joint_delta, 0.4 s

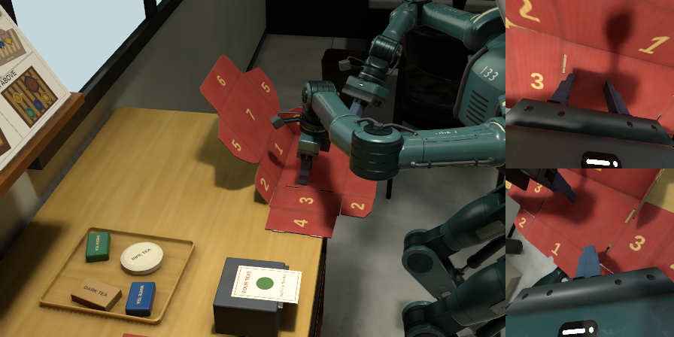R joints 85 55 -89 132 -109 57 41, 397 -81 855, 33 48 -81, 68 -72 -15, 0. L joints 95 26 -100 96 -93 79 -112, 487 76 816, 13 0 -99, -4 -100 0, 55. Torso joints 267. Base. Camera 357 1251 1644, 18 -80 -57, -98 -20 -3

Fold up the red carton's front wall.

R551330489507489701786500 L499498492499498494502501 T498 B500500500
